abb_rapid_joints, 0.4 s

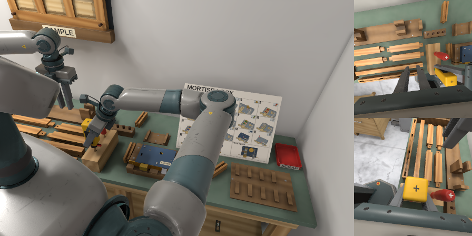R joints 92 -1 -96 107 89 -54 1, 396 255 132, -14 48 -87, 96 28 0, 42. L joints 129 72 -116 129 -74 92 71, 425 385 231, -1 0 -100, 28 -96 0, 24. Torso joints 689. Base. Camera -41 -332 805, 69 34 -64, 47 -88 5
T_ROB_R: MoveAbsJ [91.9,-1.0,-96.0,106.6,89.2,-53.9,1.5], vmax, fine, tool0;
T_ROB_R: g_MoveTo 41.9;
T_ROB_L: MoveAbsJ [128.7,72.4,-115.8,129.2,-74.0,91.9,70.8], vmax, fine, tool0;
T_ROB_L: g_MoveTo 24.5;
Set_torso [689.2];
Set_base [0.0,0.0,0.0];

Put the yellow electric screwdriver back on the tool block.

T_ROB_R: MoveAbsJ [92.2,-1.0,-96.0,106.8,89.1,-53.8,2.3], vmax, fine, tool0;
T_ROB_R: g_MoveTo 59.9;
T_ROB_L: MoveAbsJ [128.9,72.3,-115.7,129.1,-73.8,92.2,70.7], vmax, fine, tool0;
Set_torso [687.7];
